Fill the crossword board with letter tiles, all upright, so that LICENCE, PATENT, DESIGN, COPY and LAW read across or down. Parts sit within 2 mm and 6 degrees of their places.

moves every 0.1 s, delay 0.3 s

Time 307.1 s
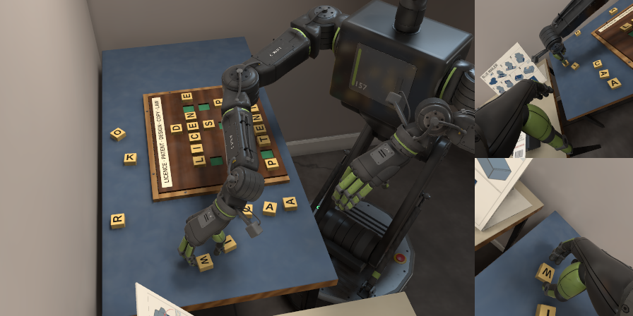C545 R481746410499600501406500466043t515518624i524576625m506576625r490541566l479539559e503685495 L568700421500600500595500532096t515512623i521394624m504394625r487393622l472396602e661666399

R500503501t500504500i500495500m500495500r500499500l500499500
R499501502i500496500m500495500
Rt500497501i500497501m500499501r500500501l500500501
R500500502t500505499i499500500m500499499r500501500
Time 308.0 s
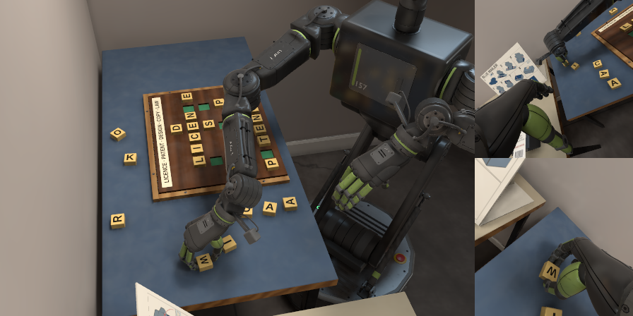C545 R481751410499600501406500466030t515525624i523570625m506570625r490540564l479539558e504688495 L568700421500600500595500532096t515512623i521394624m504394625r487393622l472396602e661666399

R499498502r500500497l500500498
Ri499493498l501501498
Rr500501497l501501498
hold
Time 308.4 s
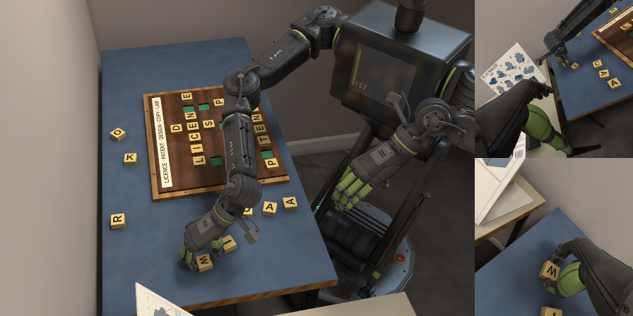C545 R481751410499600501406500466029t515525624i524570625m507570625r490540561l479540556e504688495 L568700421500600500595500532096t515512623i521394624m504394625r487393622l472396602e661666399

Rr500501498l500500498
R500491501
R500478501
R501469503500498500500r499501499l500501499e493481505
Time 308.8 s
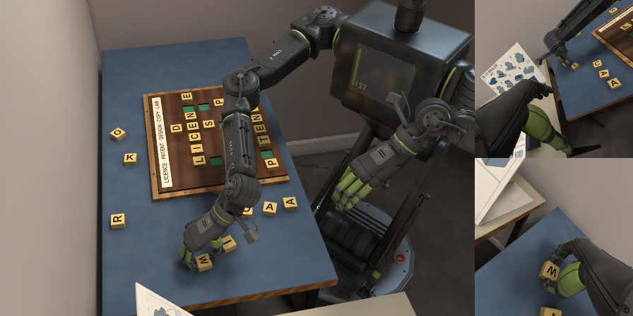C545 R480751410499600501406500466029t515525624i524570625m507569625r490541558l479541553e504688495 L568700421500600500595500532096t515512623i521394624m504394625r487393622l472396602e661666399

R502468506500495500500
R502474515500488500500
R504486526500477500500r500501499
R506494536500467500500
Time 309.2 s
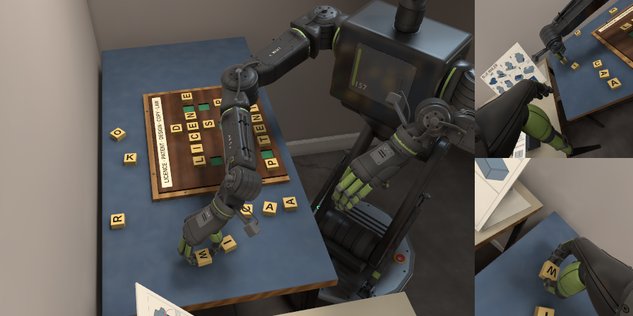C545 R480741410499600501407499464029t515525624i524570625m507569625r490542557l479541552e501681497 L568700421500600500595500532096t515512623i521394624m504394625r487393622l472396602e661666399

R508498542500460500500
R509499544499457499500e475499562
R510499544500456499500e482498559
R509499543500457499500e488497554
